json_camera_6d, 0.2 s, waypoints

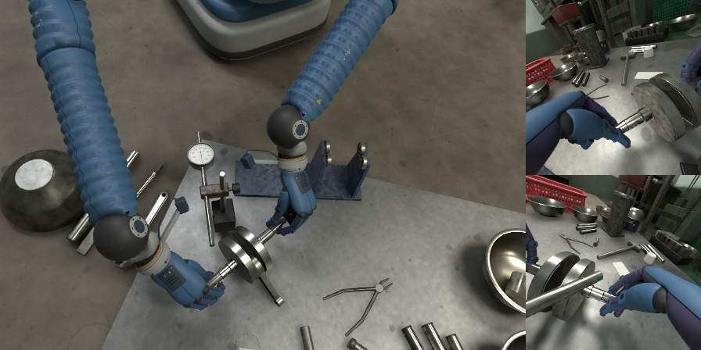R -110 212 789, 25 24 94, 58 74 -34, 1, tips 15 39 144, 22 61 143, 5 48 143, -11 48 137. L 30 116 854, -37 66 65, -67 -68 31, 3, tips 15 -27 146, 14 -50 143, 6 -39 70, -10 -36 58. Camera 865, 8 -49 -87
{"right": {"position": [-0.110, 0.212, 0.789], "rotation": [0.774, -0.632, -0.047, 0.582, 0.738, -0.341], "gripper": 0.001, "thumb": [0.015, 0.039, 0.144], "index": [0.022, 0.061, 0.143], "middle": [0.005, 0.048, 0.143], "ring": [-0.011, 0.048, 0.137]}, "left": {"position": [0.030, 0.116, 0.854], "rotation": [-0.645, 0.324, -0.692, -0.669, -0.676, 0.307], "gripper": 0.003, "thumb": [0.015, -0.027, 0.146], "index": [0.014, -0.050, 0.143], "middle": [0.006, -0.039, 0.070], "ring": [-0.010, -0.036, 0.058]}}

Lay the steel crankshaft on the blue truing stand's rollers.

{"right": {"position": [-0.090, 0.192, 0.748], "rotation": [0.760, -0.648, -0.051, 0.602, 0.732, -0.319], "gripper": 0.000, "thumb": [0.018, 0.063, 0.139], "index": [0.020, 0.038, 0.133], "middle": [0.006, 0.038, 0.136], "ring": [-0.011, 0.043, 0.135]}, "left": {"position": [0.049, 0.092, 0.812], "rotation": [-0.631, 0.345, -0.695, -0.681, -0.675, 0.284], "gripper": 0.000, "thumb": [0.017, -0.056, 0.142], "index": [0.022, -0.012, 0.120], "middle": [0.007, -0.038, 0.068], "ring": [-0.010, -0.036, 0.058]}}
